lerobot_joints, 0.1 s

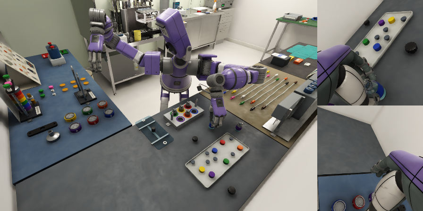R joints 54 118 23 91 -64 90 -169, 402 -418 307, 0 0 -100, 100 0 0, 96, tips 15 -12 123, 21 106 124, 4 106 125, -13 107 122. L joints 145 51 -93 122 69 -89 83, 532 167 56, 0 0 -100, -97 -23 0, 23, tips 15 -28 124, 24 -65 125, 6 -66 125, -10 -40 63. Torso joints 252. Base. Camera 1146 -97 672, -77 -3 -64, -5 100 1
{"right_j1.pos": 54.0, "right_j2.pos": 118.1, "right_j3.pos": 22.9, "right_j4.pos": 90.6, "right_j5.pos": -63.7, "right_j6.pos": 90.2, "right_j7.pos": -168.9, "right_grip.pos": 100, "right_thumb_x.pos": 14.9, "right_thumb_y.pos": -12.0, "right_thumb_z.pos": 123.1, "right_index_x.pos": 21.1, "right_index_y.pos": 105.6, "right_index_z.pos": 124.2, "right_middle_x.pos": 3.9, "right_middle_y.pos": 106.3, "right_middle_z.pos": 125.3, "right_ring_x.pos": -12.6, "right_ring_y.pos": 106.7, "right_ring_z.pos": 121.6, "left_j1.pos": 145.3, "left_j2.pos": 51.4, "left_j3.pos": -93.5, "left_j4.pos": 121.7, "left_j5.pos": 68.7, "left_j6.pos": -88.8, "left_j7.pos": 83.3, "left_grip.pos": 24, "left_thumb_x.pos": 14.9, "left_thumb_y.pos": -28.1, "left_thumb_z.pos": 123.6, "left_index_x.pos": 24.2, "left_index_y.pos": -65.3, "left_index_z.pos": 125.0, "left_middle_x.pos": 5.7, "left_middle_y.pos": -66.2, "left_middle_z.pos": 124.9, "left_ring_x.pos": -9.9, "left_ring_y.pos": -40.2, "left_ring_z.pos": 62.7, "t1.pos": 252.0, "forward.pos": 0.0, "left.pos": 0.0, "turn_left.pos": 0.0}

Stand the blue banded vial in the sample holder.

{"right_j1.pos": 54.0, "right_j2.pos": 118.0, "right_j3.pos": 22.7, "right_j4.pos": 90.7, "right_j5.pos": -63.8, "right_j6.pos": 90.1, "right_j7.pos": -168.9, "right_grip.pos": 100, "right_thumb_x.pos": 14.9, "right_thumb_y.pos": -12.0, "right_thumb_z.pos": 123.1, "right_index_x.pos": 21.1, "right_index_y.pos": 105.6, "right_index_z.pos": 124.2, "right_middle_x.pos": 3.9, "right_middle_y.pos": 106.3, "right_middle_z.pos": 125.3, "right_ring_x.pos": -12.6, "right_ring_y.pos": 106.7, "right_ring_z.pos": 121.6, "left_j1.pos": 148.1, "left_j2.pos": 48.9, "left_j3.pos": -91.4, "left_j4.pos": 126.7, "left_j5.pos": 72.8, "left_j6.pos": -93.6, "left_j7.pos": 89.4, "left_grip.pos": 8, "left_thumb_x.pos": 16.3, "left_thumb_y.pos": -44.1, "left_thumb_z.pos": 119.2, "left_index_x.pos": 22.9, "left_index_y.pos": -56.4, "left_index_z.pos": 123.0, "left_middle_x.pos": 5.7, "left_middle_y.pos": -58.2, "left_middle_z.pos": 121.8, "left_ring_x.pos": -9.9, "left_ring_y.pos": -40.2, "left_ring_z.pos": 60.6, "t1.pos": 252.7, "forward.pos": 0.1, "left.pos": 0.0, "turn_left.pos": 0.0}
